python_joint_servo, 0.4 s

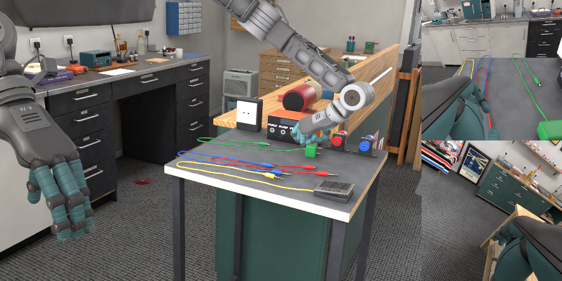R joints -6 88 -29 144 21 -57 76, 359 -289 247, 0 0 -100, 100 0 0, 96, tips 15 -12 123, 21 106 124, 4 106 125, -13 107 122. L joints 8 63 -34 73 70 -103 -136, 249 590 83, -23 39 -89, 81 59 5, 16, tips 17 -25 107, 17 -69 107, 6 -43 75, -10 -41 66. Torso joints 602. Base. Camera 818 -527 508, -62 72 -33, 75 66 1
right.servo_j([-0.101, 1.544, -0.514, 2.510, 0.374, -0.992, 1.335])
right.gripper.move(0.096)
right.move_thumb(0.015, -0.012, 0.123)
right.move_index(0.021, 0.106, 0.124)
right.move_middle(0.004, 0.106, 0.125)
right.move_ring(-0.013, 0.107, 0.122)
left.servo_j([0.132, 1.102, -0.588, 1.279, 1.225, -1.790, -2.370])
left.gripper.move(0.016)
left.move_thumb(0.017, -0.025, 0.107)
left.move_index(0.017, -0.069, 0.107)
left.move_middle(0.006, -0.043, 0.075)
left.move_ring(-0.010, -0.041, 0.066)
torso.move(0.602)
base.move(0.000, 0.000, 0.000)

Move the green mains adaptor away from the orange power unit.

left.servo_j([0.112, 1.139, -0.664, 1.240, 1.111, -1.728, -2.609])
left.move_thumb(0.017, -0.025, 0.106)
